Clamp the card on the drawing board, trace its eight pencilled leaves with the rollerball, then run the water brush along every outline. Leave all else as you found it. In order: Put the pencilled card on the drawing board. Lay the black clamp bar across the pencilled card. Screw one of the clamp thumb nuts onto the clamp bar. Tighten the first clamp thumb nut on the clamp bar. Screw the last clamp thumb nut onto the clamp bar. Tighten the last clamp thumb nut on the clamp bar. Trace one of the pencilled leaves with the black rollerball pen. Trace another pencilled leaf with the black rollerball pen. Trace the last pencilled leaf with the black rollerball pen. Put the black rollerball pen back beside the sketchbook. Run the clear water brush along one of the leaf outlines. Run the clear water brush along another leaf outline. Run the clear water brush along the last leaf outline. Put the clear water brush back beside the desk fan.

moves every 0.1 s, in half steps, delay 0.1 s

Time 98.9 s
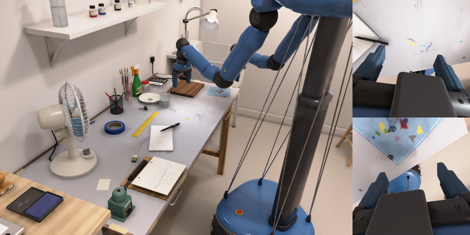C529 R600701743500600500574500567094e648641679 L512673661500600500574500567094e563640605

hold
R500494500
R500488500
R500480500
R500472498
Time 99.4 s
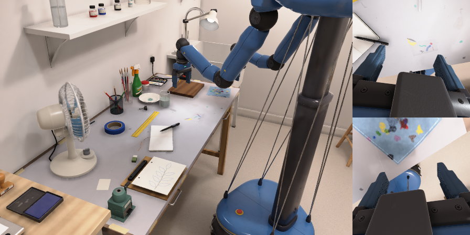C529 R600700743500600500574500567094e648641679 L512673661500600500574500567094e563640605

R500470498
R500476500
R500486500
hold
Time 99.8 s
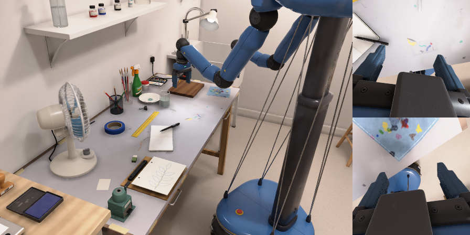C529 R600694743500600500574500567094e648641679 L512673661500600500574500567094e563640605

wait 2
B499501500
B498504500
B496507500
B494511501
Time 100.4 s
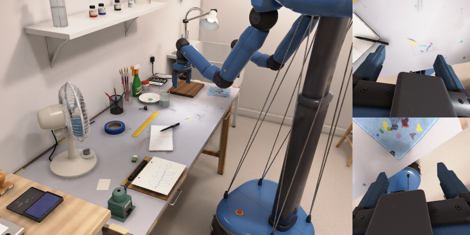C529 R600694742500600500574500567094e648641678 L512673661500600500574500567094e563640605

B492515501
B490519501
B488522500
B486525501
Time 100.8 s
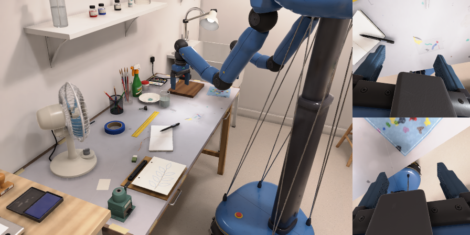C529 R598694736500600500574500567094e645641671 L509673654500600500574500567094e561640598

B484528501
B482531501
B481534501
B480537502
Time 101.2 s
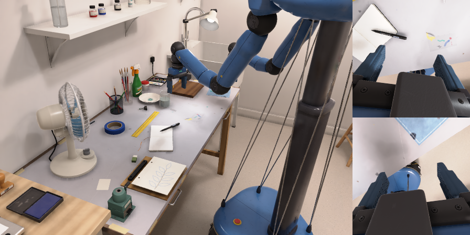C529 R593694722500600500574500568094e641641658 L505673640500600500574500568094e556640584

B479539502
B477541501
B476543501
B475545502
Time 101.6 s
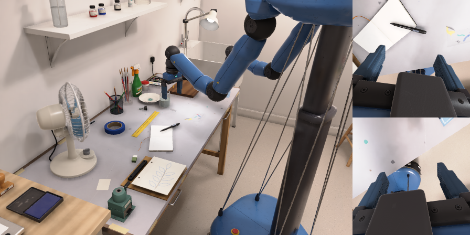C529 R586694703500600500573500568094e634641639 L498673621500600500573500568094e550640565

B474546502
B473548502
B473549502
B473550502
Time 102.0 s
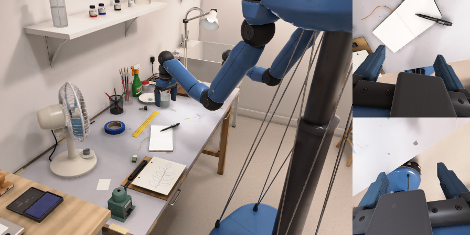C529 R578694680500600500573500568094e626641617 L491673597500600500573500568094e543640542

B472550502
B472550502
B472550502
B473549501
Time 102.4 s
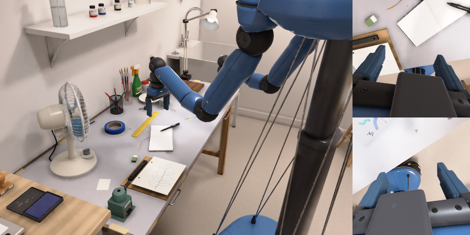C529 R569694656500600500573500569094e618641593 L482673572500600500572500569094e535640517

B473549501
B473548502
B474547502
B475545502
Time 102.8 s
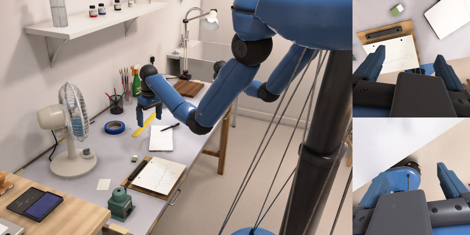C529 R561694632500600500572500569094e610641569 L474673548500600500572500569094e527640493

B476544502
B476542502
B478540501
B479537501
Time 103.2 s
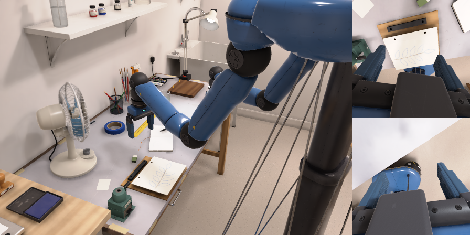C529 R553694610500600500572500570094e603641547 L467673525500600500572500570094e521640471

B481534501
B482532501
B484529501
B486526501
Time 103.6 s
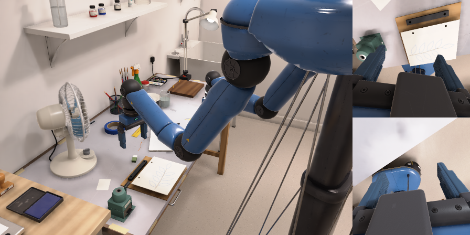C529 R548694592500600500572500570094e598641530 L462673508500600500572500570094e516640454

B487523501
B489520501
B491516501
B493512501
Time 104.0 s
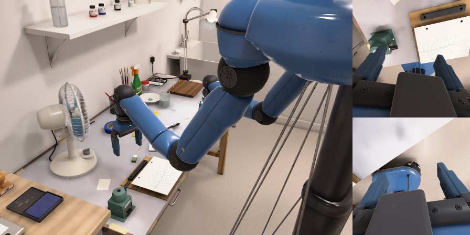C529 R544694581500600500571500570094e594641519 L458673496500600500571500570094e512640442

B495508500
B497505500
hold
hold
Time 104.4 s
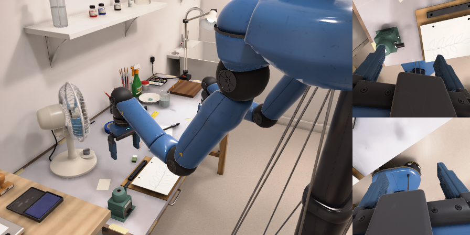C529 R543694576500600500571500570094e593641514 L457673491500600500571500570094e511640438

R498496492500502504500 L500498494502498502500
R495490482500506510500 L499494482504496506500
R489482466501512522500 L499488458506492512500
R485472454501518534500 L496484438508486516500
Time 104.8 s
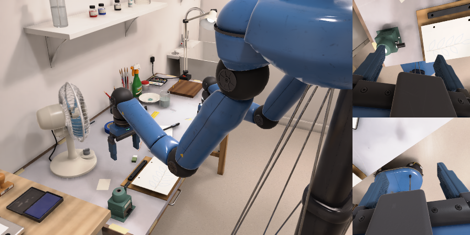C529 R542693575497600500573502569094e594642512 L457673490498600502570500571094e512641436

R482468445501524542500 L496480418511478518500
R478464441500528550500 L497476404509474520500
R478464441496528554500 L497476398507472518500
R478464441492526556500 L497476396504472516500
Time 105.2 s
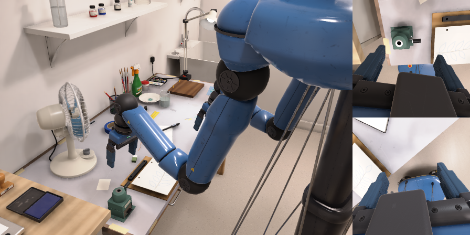C529 R538686563466594504579526556094e605648499 L456668473484598507558504581094e521646423

R476466441488526556500 L497478396504472514500
R478466441486524556500 L495478396506472514500
R480464441486522556500 L495478394508472516500
R480462439484518557500 L495480396509474518500
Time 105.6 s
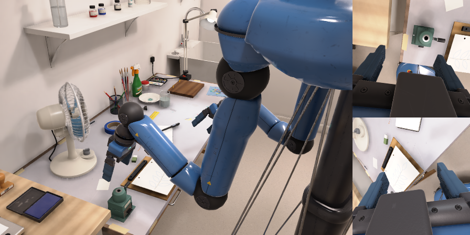C529 R533679550432573507569562537094e619650482 L456663450471595507539505592094e532649412

R480460439482516557500 L497482406508478516500
R482460439480514557500 L498484420508482512500
R484460438478510557500 L498488444506488508500
R486460440478508555500 L497494468502494504500
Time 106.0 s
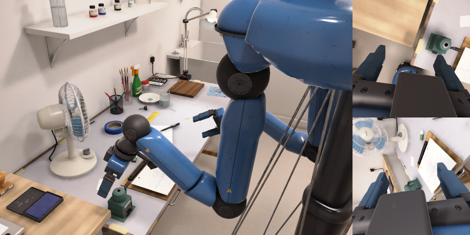C529 R529670536408539510540590518094e630647466 L455659429459591509523501597094e543650407

R486462444481506549500 L498498486
R488468450485504538500
R493478462489502526500
R497486476494500514500
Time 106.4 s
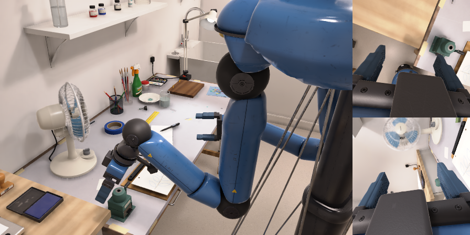C529 R526661524401506511506600503094e639644461 L455658424457590509520500598094e545650407

R500494488
R500498496
hold
hold
R500502500 L500502500
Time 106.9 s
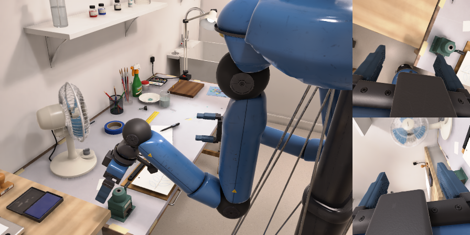C529 R526659521401500511500600500094e642644461 L455658424458590508520500598094e545650407

R500512500e500514500 L500512500e502512500
R500526500e500528500 L500526500e500528500
R500538500e500538500 L500538500e502538500
R500546500e498540502 L500546500e506540498
